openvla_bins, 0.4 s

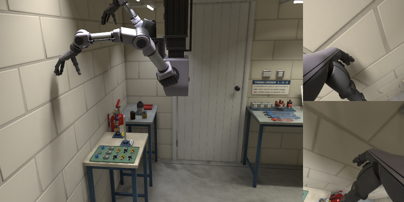R -316 -583 1777, -1 96 27, -92 -12 38, 96, tips 15 -12 123, 26 105 124, 5 106 125, -16 106 122, -40 102 103. L -467 -160 1353, 2 96 28, 99 1 -13, 96, tips 15 12 123, 26 -105 124, 5 -106 125, -16 -106 122, -40 -102 103. Base. Camera 912, -2 -96 -28

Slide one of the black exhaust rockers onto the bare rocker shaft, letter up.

128 128 128 128 128 128 255 128 128 128 128 128 128 128 128 128 128 128 128 128 128 128 128 128 128 128 128 128 192 128 128 128 128 129 128 128 178 93 132 181 93 139 180 113 128 128 128
